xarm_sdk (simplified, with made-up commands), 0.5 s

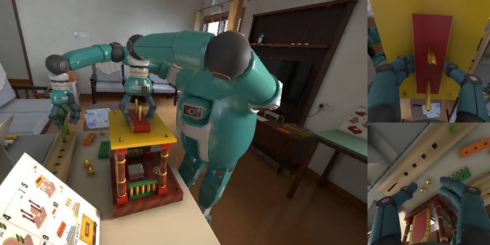R 545 -338 204, 0 0 -100, -84 -54 0, 44, tips 0 -31 145, 12 30 147, -12 30 147. L 375 -52 300, 0 0 -100, 94 -35 0, 48, tips 0 34 145, 12 -31 147, -12 -31 147. Base. Camera 673 456 539, -67 -63 -38, -72 69 12
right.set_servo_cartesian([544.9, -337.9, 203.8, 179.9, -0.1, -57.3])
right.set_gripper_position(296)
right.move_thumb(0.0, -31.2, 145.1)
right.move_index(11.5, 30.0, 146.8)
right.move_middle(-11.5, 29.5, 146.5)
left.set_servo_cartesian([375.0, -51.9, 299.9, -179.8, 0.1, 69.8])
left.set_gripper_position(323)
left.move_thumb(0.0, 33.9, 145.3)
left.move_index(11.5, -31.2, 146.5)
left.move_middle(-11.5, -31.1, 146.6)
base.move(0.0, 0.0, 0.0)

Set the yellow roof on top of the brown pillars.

right.set_servo_cartesian([541.0, -322.3, 193.0, 179.9, -0.1, -61.3])
right.set_gripper_position(353)
right.move_thumb(0.0, -36.7, 145.1)
right.move_index(11.5, 35.5, 146.8)
right.move_middle(-11.5, 35.5, 146.5)
left.set_servo_cartesian([375.0, -51.9, 293.2, -179.8, 0.1, 69.8])
left.set_gripper_position(222)
left.move_thumb(0.0, 21.9, 142.2)
left.move_index(11.5, -20.6, 143.9)
left.move_middle(-11.5, -20.5, 144.0)
base.move(0.0, -0.1, 0.0)
